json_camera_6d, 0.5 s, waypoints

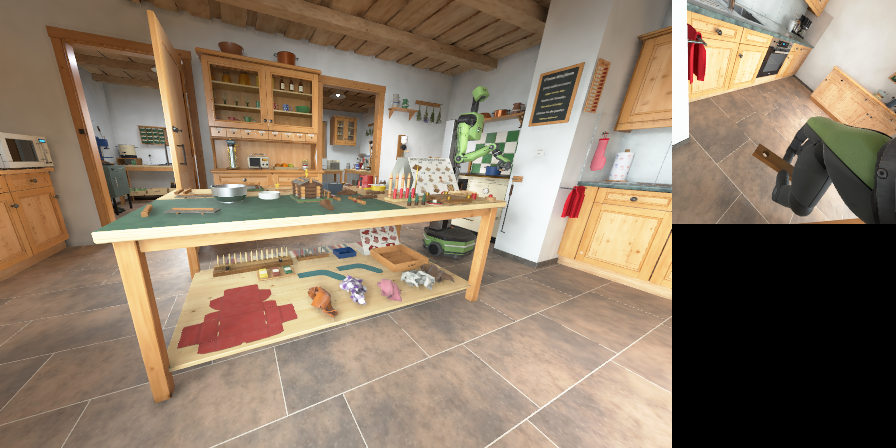R 1431 -453 1923, -3 95 31, 60 27 -76, 5, tips 18 32 107, 18 59 108, 6 45 63, -10 43 56. Base. Camera 988, 2 -96 -27
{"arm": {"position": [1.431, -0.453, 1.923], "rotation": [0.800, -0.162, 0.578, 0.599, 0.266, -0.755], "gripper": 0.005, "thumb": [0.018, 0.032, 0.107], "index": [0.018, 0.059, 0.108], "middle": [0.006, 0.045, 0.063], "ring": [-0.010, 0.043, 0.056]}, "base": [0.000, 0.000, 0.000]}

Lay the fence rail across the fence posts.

{"arm": {"position": [1.431, -0.452, 1.923], "rotation": [0.800, -0.163, 0.578, 0.599, 0.267, -0.755], "gripper": 0.000, "thumb": [0.018, 0.038, 0.105], "index": [0.020, 0.051, 0.103], "middle": [0.006, 0.045, 0.063], "ring": [-0.010, 0.043, 0.056]}, "base": [-0.083, -0.002, 0.037]}
